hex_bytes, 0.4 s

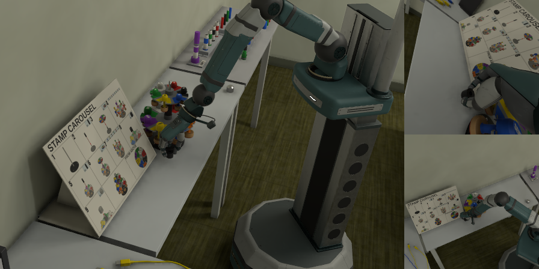R -23 1026 1410, -4 100 8, -87 0 -50, 11, tips 15 27 124, 15 64 125, 6 44 72. Base. Camera 1071, 5 55 83, 100 -9 0

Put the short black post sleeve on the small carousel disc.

6E77BA3907F77FE853FFF80382C7F180B7C87F08028037C9800800800
